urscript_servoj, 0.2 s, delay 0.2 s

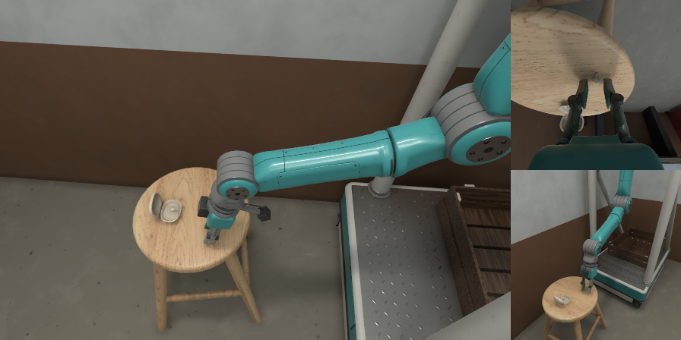R joints -7 0 78 0 -60 0, 791 60 472, 30 3 -95, -12 99 0, 27. Camera 657 425 1215, 5 -60 -80, -100 -9 0
servoj([-0.1235, 0.0067, 1.3608, -0.0052, -1.0545, 0.0085])
rq_move(184)

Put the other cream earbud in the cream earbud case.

servoj([-0.1228, 0.0130, 1.3396, -0.0034, -1.0359, 0.0026])
